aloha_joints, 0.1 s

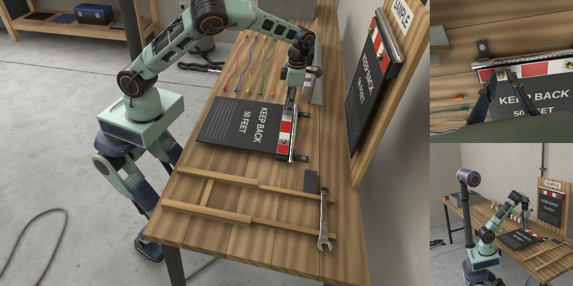R joints -5 43 42 85 -31 64 -147, 502 295 55, 0 -1 -100, 35 -94 1, 27. Torso joints 285. Base. Camera 696 -689 750, -35 65 -67, 89 46 -1
[-0.091, 0.757, 0.734, 1.482, -0.549, 1.120, -2.561, 0.20, 0.285, 0.000, 0.000, 0.000]

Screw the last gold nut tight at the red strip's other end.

[-0.047, 0.780, 0.804, 1.487, -0.598, 1.133, -2.845, 0.07, 0.285, 0.000, 0.000, 0.000]
